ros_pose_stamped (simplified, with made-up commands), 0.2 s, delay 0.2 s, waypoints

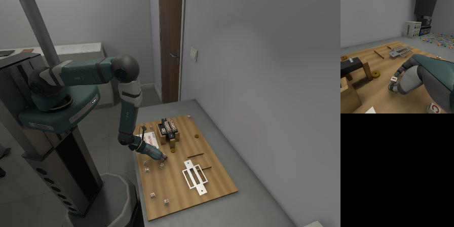R 507 83 37, 33 51 -79, 84 -55 0, 15, tips 15 26 125, 15 67 126, 7 43 74. Base. Camera 667 -475 773, -17 77 -61, 98 22 1
pose: {position: {x: 0.5066, y: 0.0833, z: 0.0371}, orientation: {x: -0.832, y: -0.452, z: -0.285, w: 0.154}}
gripper: {position: 0.0148}
thumb: {thumb_x: 0.0150, thumb_y: 0.0256, thumb_z: 0.1248}
index: {index_x: 0.0151, index_y: 0.0675, index_z: 0.1259}
middle: {middle_x: 0.0066, middle_y: 0.0433, middle_z: 0.0742}
base: {forward: 0.0000, left: 0.0000, turn_left: 0.000}

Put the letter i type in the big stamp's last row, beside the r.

pose: {position: {x: 0.5087, y: 0.0849, z: 0.0406}, orientation: {x: -0.775, y: -0.615, z: -0.117, w: 0.086}}
gripper: {position: 0.0147}
thumb: {thumb_x: 0.0156, thumb_y: 0.0255, thumb_z: 0.1248}
index: {index_x: 0.0149, index_y: 0.0675, index_z: 0.1259}
middle: {middle_x: 0.0066, middle_y: 0.0431, middle_z: 0.0742}
base: {forward: 0.0002, left: 0.0000, turn_left: 0.001}
